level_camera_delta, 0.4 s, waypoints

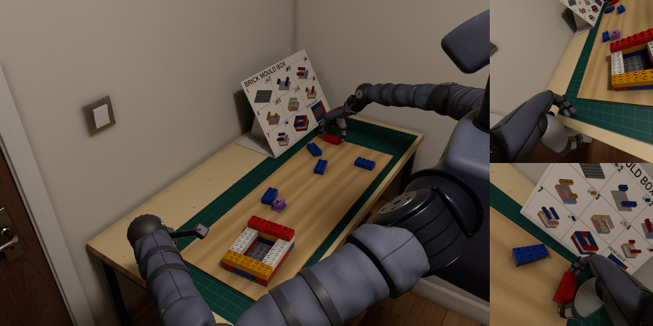R 300 821 1418, 0 100 0, -78 0 62, 62, tips 15 8 124, 23 85 125, 6 85 125, -10 40 66, -21 39 59. L -206 747 716, 0 100 0, 12 0 -99, 42, tips 15 -18 124, 23 -75 125, 7 -75 125, -10 -40 66, -21 -39 60. Camera 852, -2 55 84, 100 4 0

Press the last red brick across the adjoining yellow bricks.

R498472494500500500482t501525497i500489500m500490499r500500497l500500498 L500500500500500500499t500500500i500500500m500499499r500500499l500500500
